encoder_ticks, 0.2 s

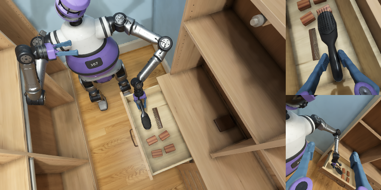R joints 75 19 -16 123 -69 85 -10, 281 -45 1400, -13 92 -36, 92 24 30, 100. L joints 73 48 -102 107 41 -58 -108, 531 221 880, 50 -4 -87, -9 -100 0, 26. Torso joints 308. Camera 945 117 2107, -37 11 -92, 35 94 -3
2904,2268,1864,3447,1258,3020,1940,100,2883,2589,889,3261,2519,1391,819,26,308

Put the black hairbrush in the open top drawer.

2905,2268,1864,3447,1258,3020,1940,100,2831,2556,881,3185,2469,1444,835,0,308
